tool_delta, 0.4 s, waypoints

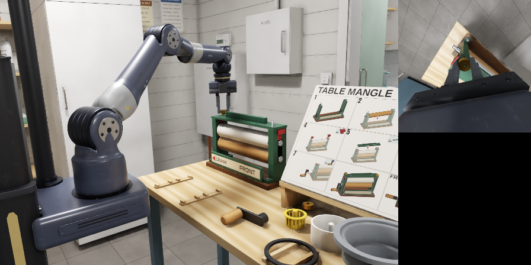R 91 202 1350, 0 100 0, 100 0 -1, 27. Base. Camera 430, -1 21 98, 100 5 0

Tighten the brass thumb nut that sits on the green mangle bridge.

R500500501500500548492 B500500500
